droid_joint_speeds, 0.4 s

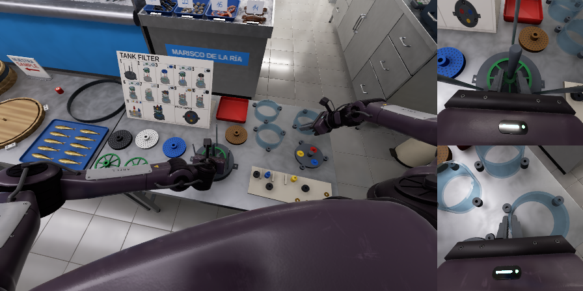R joints 43 74 -79 61 -26 29 -126, 496 -547 38, 48 30 -82, 53 -85 0, 7. L joints 62 16 -111 97 -10 -57 -78, 458 -103 65, 63 -32 -70, -46 -89 -1, 27. Torso joints 875. Base. Head -17 58. Camera 121 -24 711, 50 -15 -85, -29 -96 0

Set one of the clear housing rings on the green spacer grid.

[0.00, 0.00, 0.00, 0.00, 0.00, 0.00, 0.00, 1.00, -0.01, -0.04, -0.06, -0.07, 0.07, 0.03, -0.01, 0.83, 0.000, 0.000, 0.000, 0.000, 0.00, 0.00]
